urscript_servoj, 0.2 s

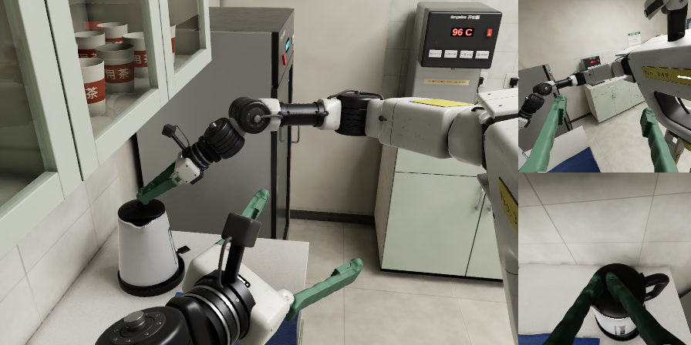R joints 96 47 -73 79 -42 -21 -87, 828 -360 269, 79 16 -59, 21 -98 1, 7. L joints 81 43 -33 107 -60 55 -131, 413 106 510, -42 -91 -7, -84 41 -36, 124. Torso joints 544. Camera 391 569 831, 14 -88 -45, -99 -16 -1
servoj([1.6747, 0.8260, -1.2825, 1.3858, -0.7266, -0.3725, -1.5104]) # right
rq_move(241) # right
servoj([1.4182, 0.7550, -0.5837, 1.8741, -1.0412, 0.9676, -2.2809]) # left
rq_move(0) # left
set_torso([0.544])

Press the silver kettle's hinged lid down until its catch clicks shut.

servoj([1.6768, 0.9139, -1.2549, 1.5467, -0.7903, -0.4115, -1.4325]) # right
rq_move(159) # right
servoj([1.4178, 0.7552, -0.5848, 1.8731, -1.0415, 0.9680, -2.2823]) # left
